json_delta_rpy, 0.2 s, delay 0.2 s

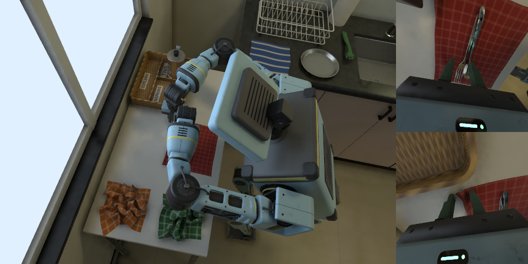R 530 -158 13, 0 0 -100, -100 1 0, 35. L 456 -35 60, 0 0 -100, -100 1 0, 34. Base. Camera 369 554 1183, 3 -50 -87, -98 -19 7

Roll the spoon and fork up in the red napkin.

{"left": {"position": {"x": 15.7, "y": 21.9, "z": -0.5}}}
